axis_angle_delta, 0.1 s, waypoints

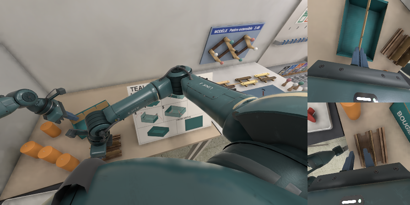R 355 85 928, 6 29 -96, 98 -21 0, 28. L 579 162 947, 10 -38 -92, -97 -24 0, 1. Base. Head -28 47. Camera 99 -37 1417, 61 -32 -73, -46 -89 0

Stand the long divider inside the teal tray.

right position: 0.6 0.2 -2.0; rotation: -0.07 0.60 0.80 0.1
left position: -0.1 0.0 -2.6; rotation: -0.65 0.37 -0.67 0.1; gripper: 0.0
base: 0.0 0.0 0.0
